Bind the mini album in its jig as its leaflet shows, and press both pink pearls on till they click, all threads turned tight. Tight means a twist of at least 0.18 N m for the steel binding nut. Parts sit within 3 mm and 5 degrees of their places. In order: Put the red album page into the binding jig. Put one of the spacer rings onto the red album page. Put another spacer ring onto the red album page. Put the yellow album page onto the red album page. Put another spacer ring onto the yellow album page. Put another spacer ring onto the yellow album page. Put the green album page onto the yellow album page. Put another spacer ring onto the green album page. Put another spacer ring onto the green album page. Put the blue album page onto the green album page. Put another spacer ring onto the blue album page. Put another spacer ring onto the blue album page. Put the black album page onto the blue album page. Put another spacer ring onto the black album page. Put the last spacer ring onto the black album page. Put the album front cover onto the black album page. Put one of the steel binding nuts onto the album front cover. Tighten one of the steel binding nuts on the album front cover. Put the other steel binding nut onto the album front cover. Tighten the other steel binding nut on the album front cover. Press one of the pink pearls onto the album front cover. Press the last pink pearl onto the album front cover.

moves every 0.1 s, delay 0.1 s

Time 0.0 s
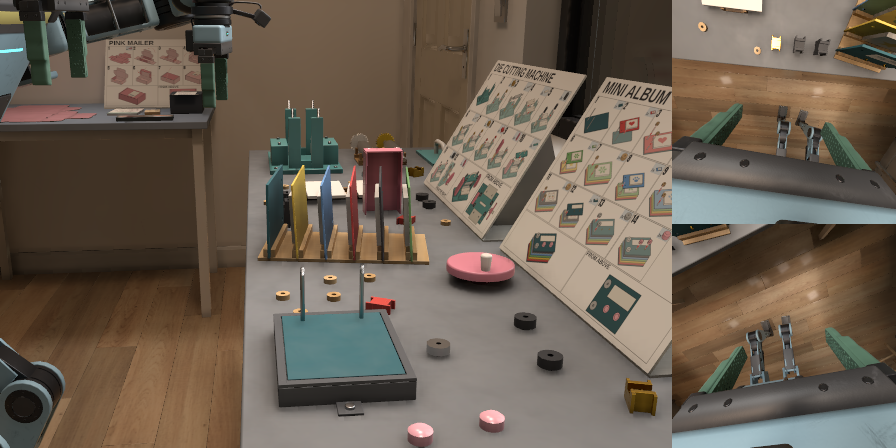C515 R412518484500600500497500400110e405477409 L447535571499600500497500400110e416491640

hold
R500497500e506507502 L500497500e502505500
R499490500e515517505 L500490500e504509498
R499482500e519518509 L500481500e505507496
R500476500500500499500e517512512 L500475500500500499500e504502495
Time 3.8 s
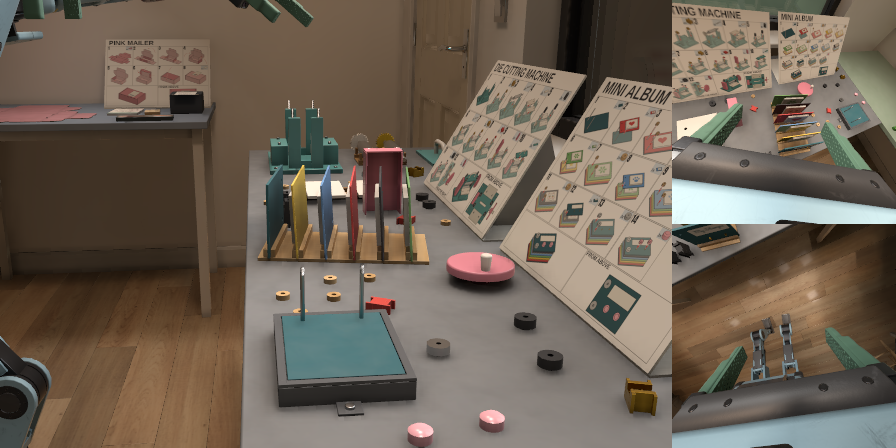C515 R412499484500600500497500400110e414480416 L483499556572558462456495410110e409477645

L501472487501518476500e489492508
L497473485503519475500e490494508
L493469482505520473500e492491505
L488467479507522471500e494491503
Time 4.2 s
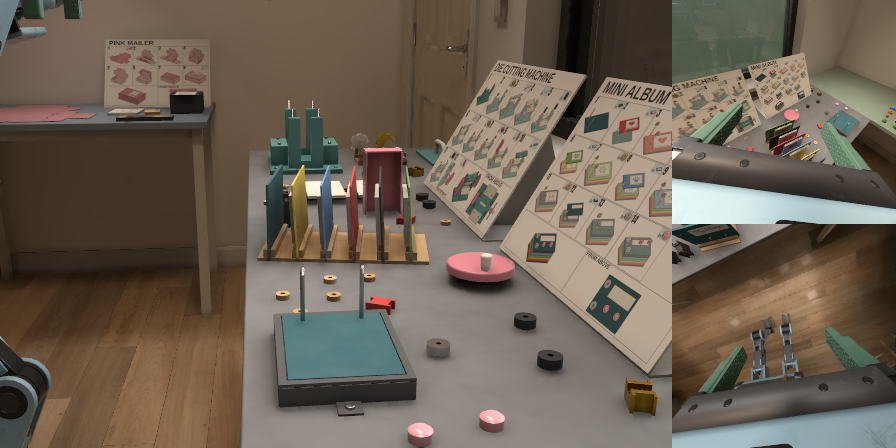C515 R412499484500600500497500400110e413480416 L484486550576531443436517425110e405473649

L483465475509524468500e498492499
L478467473512524465500e500493498
L472471472514525463500
L467476473515526463500
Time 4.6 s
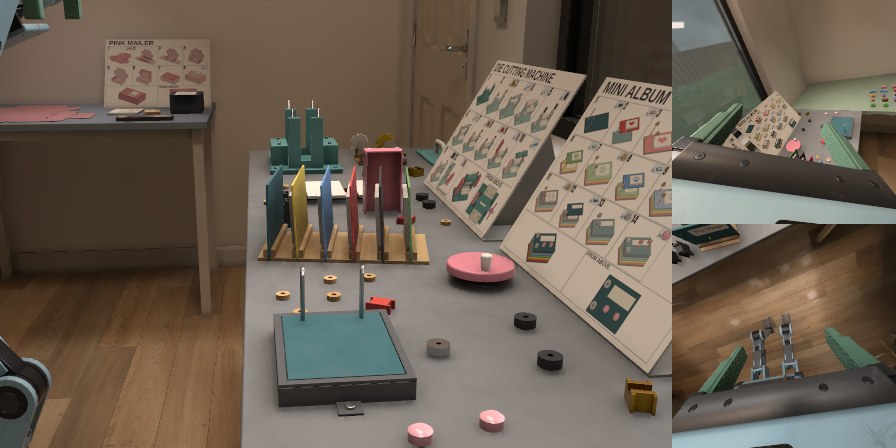C515 R412499484500600500497500400110e413480416 L477472540560507421433558454110e403469649

L463486476517526463500
L461496480518526463500e502491495
L462505485519525465500e503494495
L465514492520525467500e503493494
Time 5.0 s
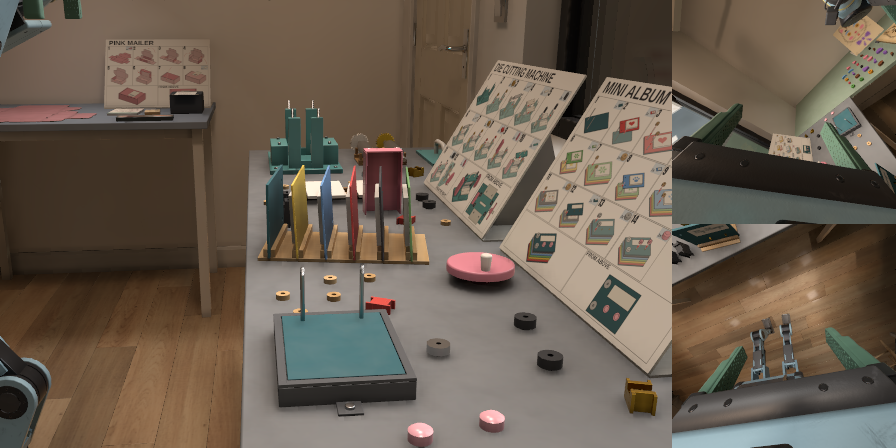C515 R412499484500600500497500400110e413479416 L461465530527504404468595495110e404464647

L468521498521525469500e502491494
L473526504522524471500e502491494
L478529510523523472500e501491495
L484532516523522474500
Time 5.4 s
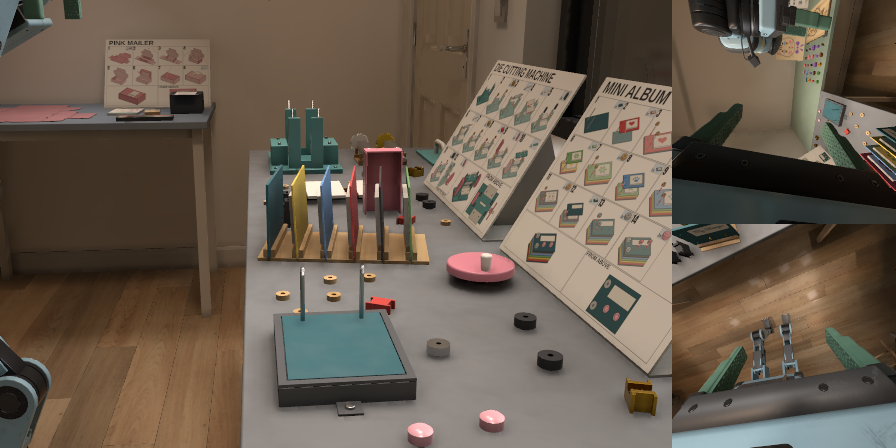C515 R412499484500600500497500400110e413480416 L447474529498528404520594527110e404461644

L490532522523521477500
L494530526523519480500
L499527530524518482500e500492495
L502523532524517484500e501493495
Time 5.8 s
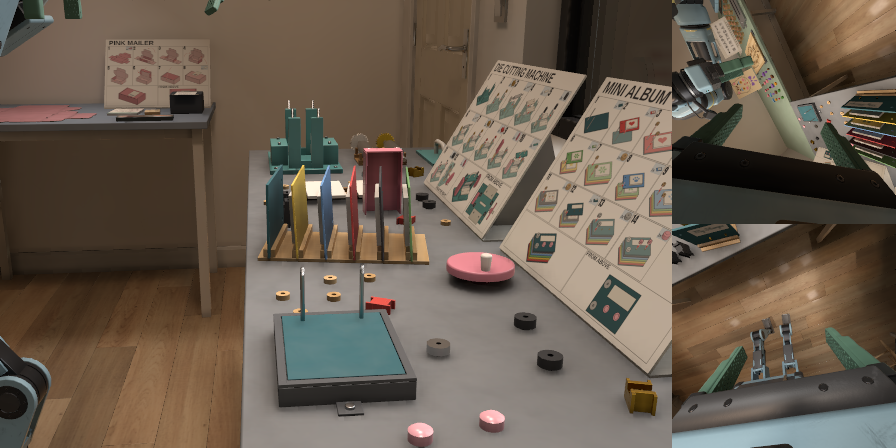C515 R412499484500600500497500400110e413479416 L442487538486562423562566542110e404457642

L505520534523515486500e500492495
L507515534521513487500e499492496
L508512534521512489500e500494496
L509508533520511491500
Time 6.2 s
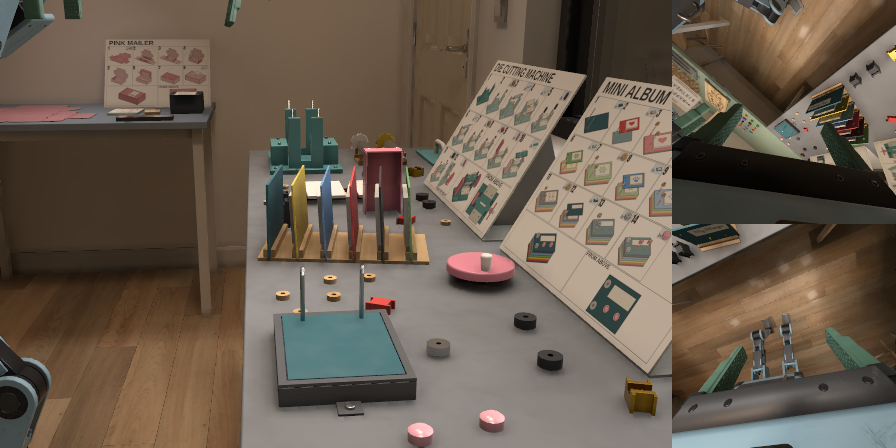C515 R412499484500600500497500400110e413480416 L444497553488586451584535542110e404454641

L509505531518509493500
L508503529516507494500
L508501526515506495500
L507499523513505496500e501496496
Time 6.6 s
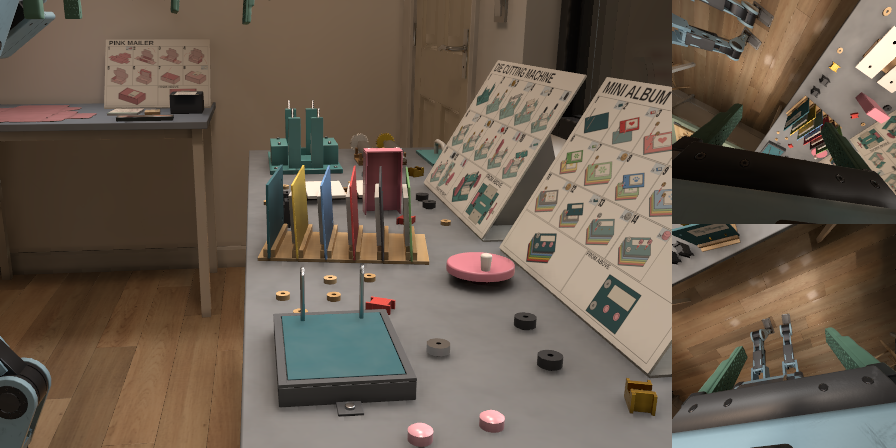C515 R412499484500600500497500400110e413480416 L448499566494597478593513535110e404451639

L506498519511504497500e501499498
L504498516509503498500e501499498
L503498512508502498500e500498498
L502498508506501498500
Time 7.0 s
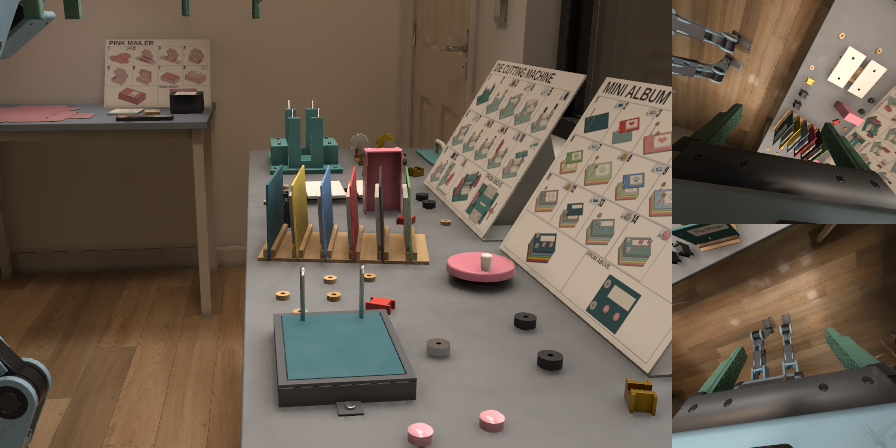C515 R412499484500600500497500400110e413480416 L451499575498600494595503531110e404450638

L501499505503501499500
hold
hold
hold
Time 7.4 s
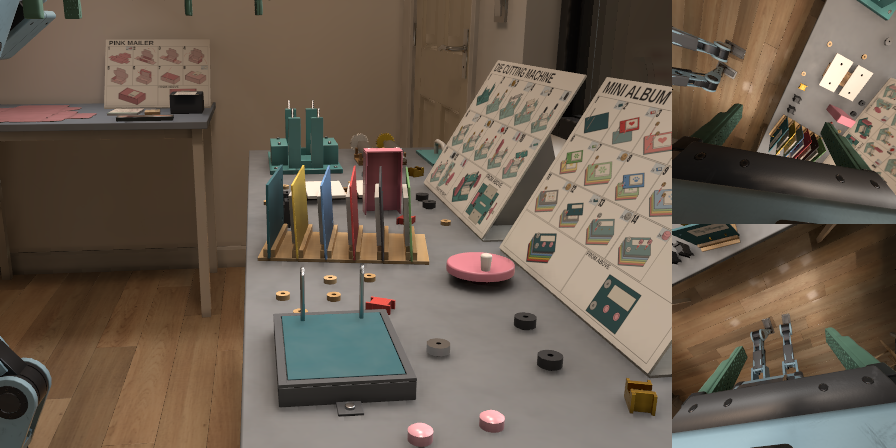C515 R412499484500600500497500400110e414480416 L452498578500600500596500529110e404449638

hold
B501498500
B504495501
B507490503
B511486504
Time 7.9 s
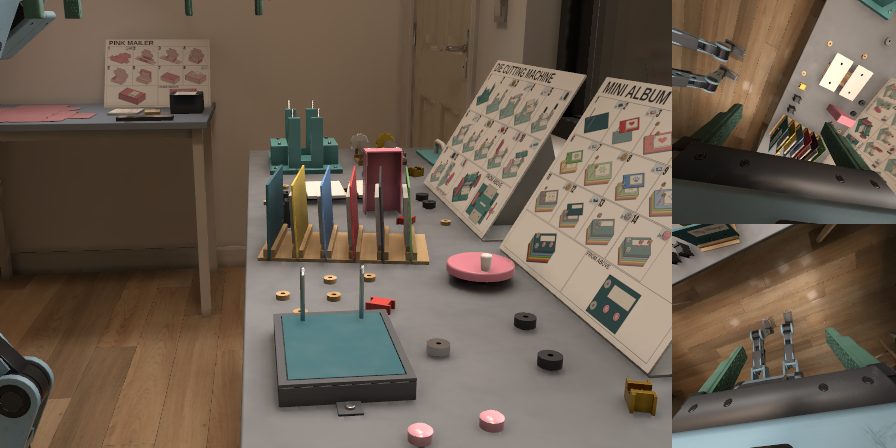C515 R413499484500600500497500400110e414480415 L452498577500600500596500529110e404449637

B514482504
L501500499 B516479505
B518476506
B521473507
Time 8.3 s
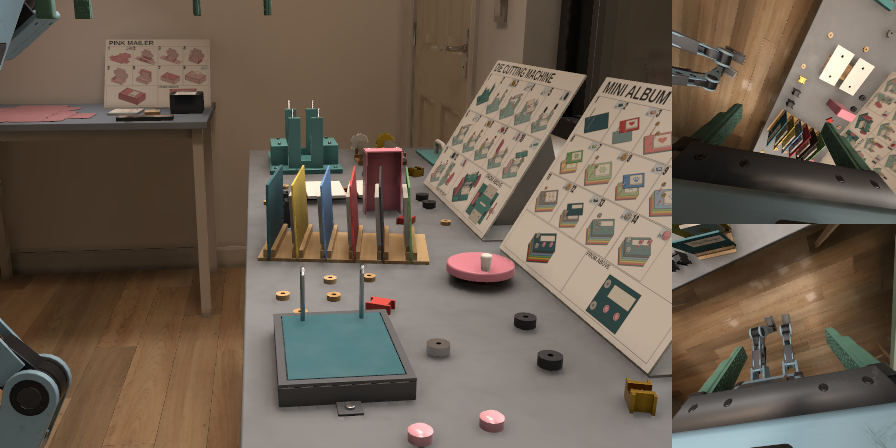C515 R419499477500600500499500400110e421480408 L457498571500600500595500530110e408449630

B523470508
B525467508
B526465508
B527464509
